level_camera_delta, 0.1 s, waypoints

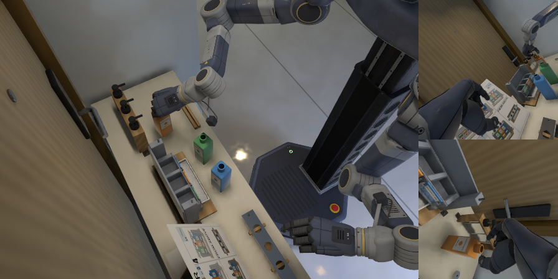R -157 885 621, -28 82 50, -88 0 -48, 24, tips 15 20 125, 15 74 125, 6 44 74, -10 40 66, -21 39 59. L 195 803 201, -56 82 11, 80 57 -15, 26, tips 15 -19 124, 15 -75 125, 6 -43 74, -10 -41 66, -21 -39 60. Base. Camera 1058, -1 87 50, 100 1 0

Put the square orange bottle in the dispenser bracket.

R483499519508500504500t500500500i500500500m500500500r500500500l500500500 L500500500500500500501t500500500i500500500m500500500r500500500l500500500 B500500500
